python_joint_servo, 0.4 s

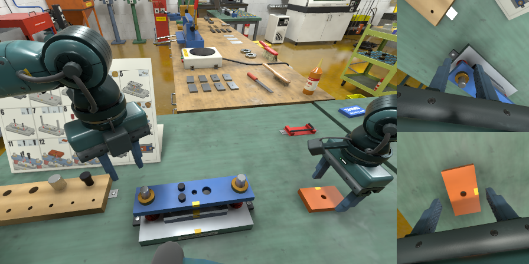R joints 92 90 -94 132 -91 89 134, 305 -351 49, 0 0 -100, 100 -4 0, 76. L joints 102 35 -85 119 -76 96 -66, 357 97 147, 1 0 -100, 49 -87 0, 39. Torso joints 339. Base. Head -8 40. Camera 113 -12 426, 76 -11 -64, -14 -99 0
right.servo_j([1.608, 1.571, -1.635, 2.310, -1.587, 1.547, 2.347])
right.gripper.move(0.076)
left.servo_j([1.781, 0.614, -1.484, 2.076, -1.330, 1.670, -1.149])
left.gripper.move(0.039)
torso.move(0.339)
base.move(0.000, 0.000, 0.000)
head.move(-0.140, 0.698)

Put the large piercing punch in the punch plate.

right.servo_j([1.608, 1.570, -1.634, 2.310, -1.587, 1.548, 2.348])
left.servo_j([1.733, 0.846, -1.527, 2.025, -1.413, 1.675, -1.441])
head.move(-0.138, 0.699)
